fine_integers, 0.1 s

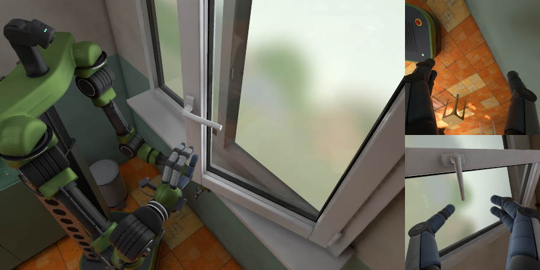R 551 -245 1549, 38 81 45, -19 -41 89, 65, tips 0 -41 145, 12 40 146, -12 41 147. L 581 94 802, 3 -2 -100, 99 12 2, 126, tips 0 75 145, 12 -74 147, -12 -74 147. Camera 632 -682 2081, -8 69 -72, 99 11 0
55139,-24452,154871,3203,14367,23444,6492,0,-4143,14545,1152,4046,14630,-1152,4072,14657,58084,9420,80227,20645,23215,23,12610,0,7519,14542,1152,-7410,14652,-1151,-7410,14652

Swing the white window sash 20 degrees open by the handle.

done
